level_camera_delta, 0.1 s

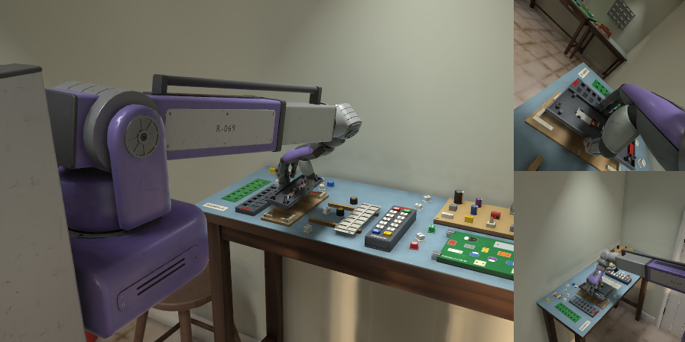R 79 500 1259, -6 99 9, -83 -10 54, 53, tips 15 12 123, 21 80 123, 4 80 123, -12 80 119, -27 76 107. Base. Camera 559, -1 34 94, 100 3 0

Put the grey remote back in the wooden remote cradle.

R499509499499499501485t499517496i500488499m500493498r500496500l500500500 B500500500
